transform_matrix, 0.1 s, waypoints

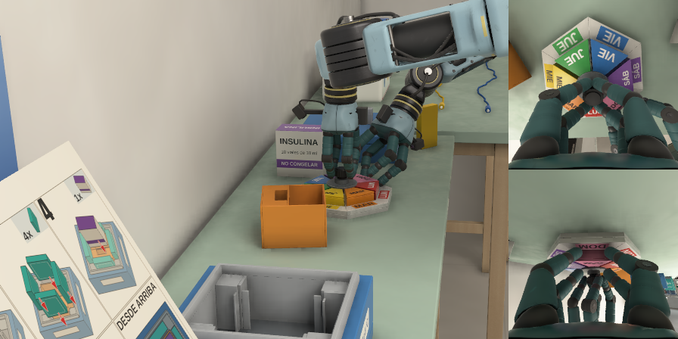R 516 5 43, 13 67 -73, -98 19 0, 30, tips 18 -23 131, 19 23 131, -19 23 131, -19 -23 131. L 530 74 61, 0 0 -100, 41 -91 0, 0, tips 19 6 129, 19 -9 129, -19 -7 129, -19 8 130. Base. Camera -383 1301 545, 65 -70 -30, -74 -67 -4
right matrix: -0.141 -0.981 0.133 0.516 -0.716 0.194 0.671 0.005 -0.684 -0.001 -0.730 0.043; gripper: 0.030; thumb: 0.018 -0.023 0.131; index: 0.019 0.023 0.131; middle: -0.019 0.023 0.131; ring: -0.019 -0.023 0.131
left matrix: 0.913 0.407 -0.003 0.530 0.407 -0.913 -0.001 0.074 -0.003 -0.001 -1.000 0.061; gripper: 0.000; thumb: 0.019 0.006 0.129; index: 0.019 -0.009 0.129; middle: -0.019 -0.007 0.129; ring: -0.019 0.008 0.130
base: 0.000 0.000 0.000

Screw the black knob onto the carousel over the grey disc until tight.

right matrix: -0.135 -0.982 0.129 0.516 -0.719 0.187 0.669 0.005 -0.682 -0.003 -0.732 0.041; gripper: 0.032; thumb: 0.019 -0.023 0.131; index: 0.019 0.023 0.132; ring: -0.019 -0.023 0.132
left matrix: 0.953 -0.303 0.000 0.530 -0.303 -0.953 -0.001 0.075 0.000 0.001 -1.000 0.061; thumb: 0.018 0.001 0.126; index: 0.019 0.002 0.125; middle: -0.019 0.002 0.124; ring: -0.019 -0.004 0.124
base: 0.001 0.000 0.000
